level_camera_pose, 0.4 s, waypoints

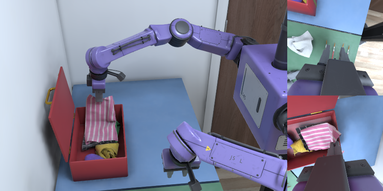R -195 730 1040, -11 98 17, -9 -18 98, 4. L 84 700 618, -4 93 38, 99 0 10, 34. Base. Camera 890, -1 57 82, 100 2 0
R451682510489598517491482598004 L521675405496593538599500510034 B500500500

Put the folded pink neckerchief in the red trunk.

R454697486475586545502454589002 L521675404
